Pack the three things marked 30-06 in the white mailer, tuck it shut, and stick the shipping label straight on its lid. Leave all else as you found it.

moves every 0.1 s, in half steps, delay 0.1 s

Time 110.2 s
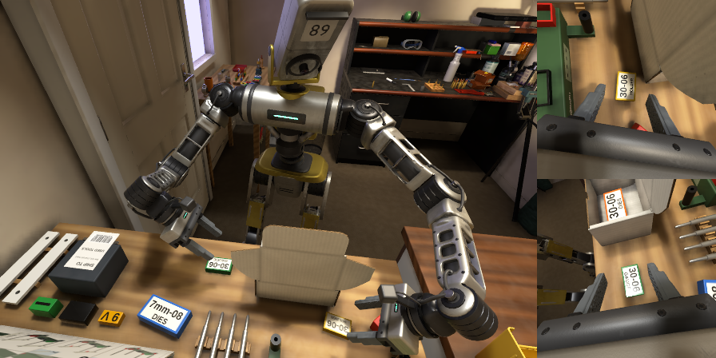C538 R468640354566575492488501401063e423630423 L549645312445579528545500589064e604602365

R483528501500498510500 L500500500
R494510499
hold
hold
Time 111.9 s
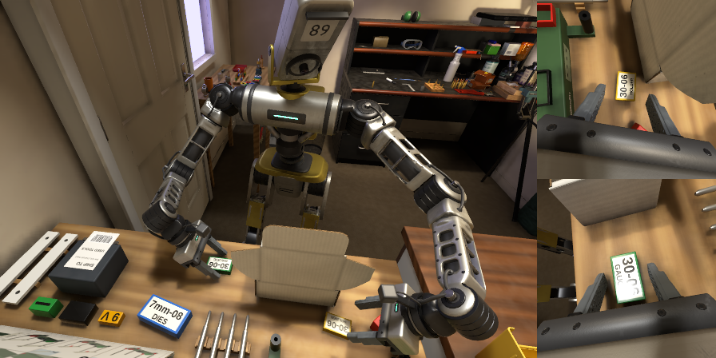C538 R471659354561579493488500401063e426635426 L549645312445579528545500589064e604602365

hold
hold
hold
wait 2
R493482500
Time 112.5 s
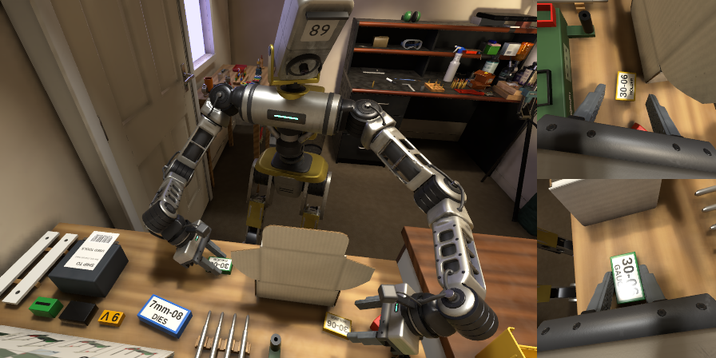C538 R471659354561579493488500401039e426635426 L549645312445579528545500589064e604602365

R488462504
R497438512502500499500
R516426521
R545428529
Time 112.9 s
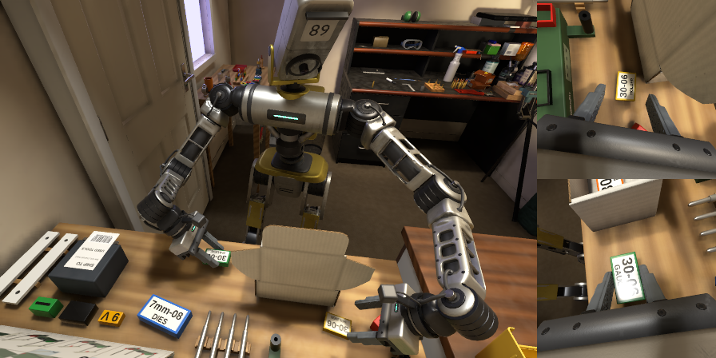C538 R470649356561579493488501401039e424634426 L549645312445579528545500589064e604602365

R570438535e496488488
R587450531502500499500e503488480
R591458523
R599464510
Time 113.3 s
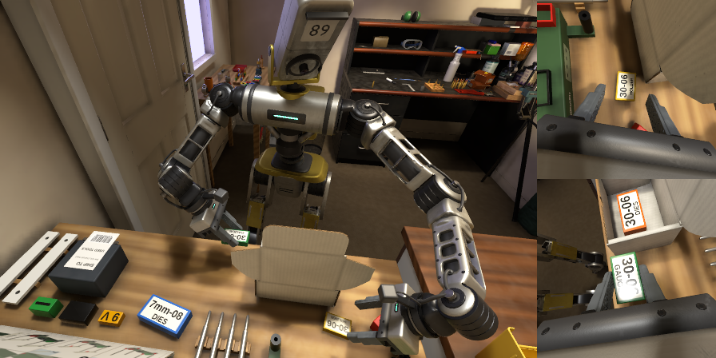C538 R487636363561579493488501401039e426631421 L549645312445579528545500589064e604602365

R600470499
R600478486
R598488473
R593502457
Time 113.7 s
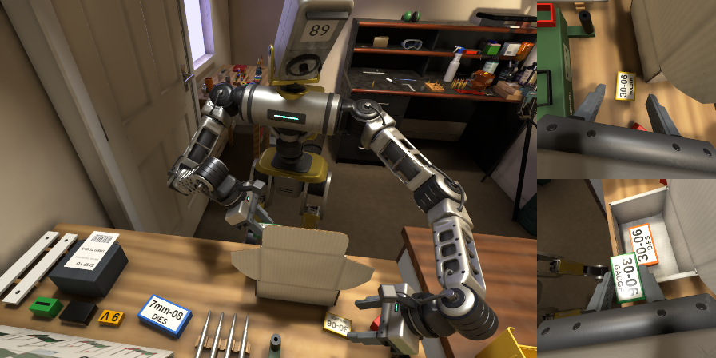C538 R509631360561579494488502401039e438630410 L549645312445579528545500589064e604602365

R581514445498498501500
R561518448
R540516460497500500500
R520510477
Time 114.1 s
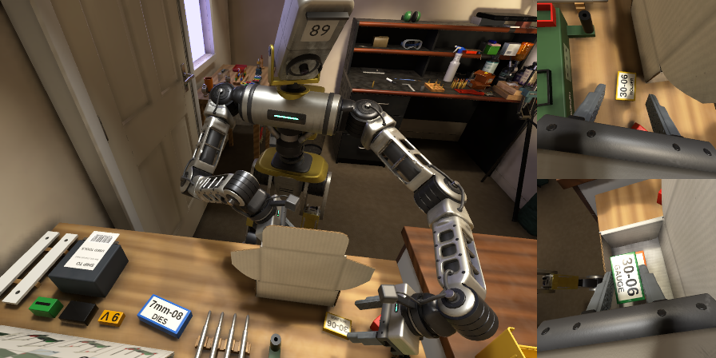C538 R523634350561579494489501401039e449626403 L549645312445579528545500589064e604602365

hold
hold
R497500500
hold
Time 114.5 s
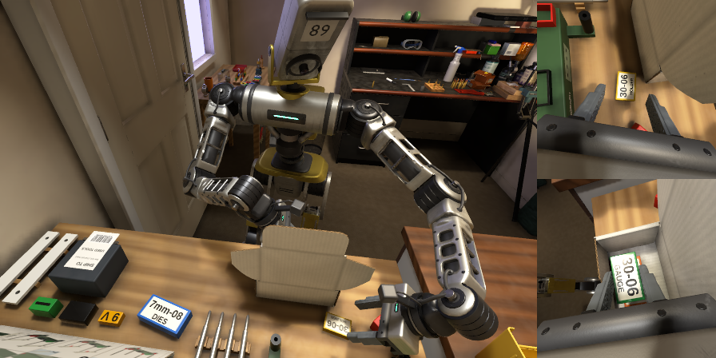C538 R523635349561579493488500401039e450626402 L549645312445579528545500589064e604602365

hold
R500522500 L494518505
R498544501 L486538511
R498558501 L481548512
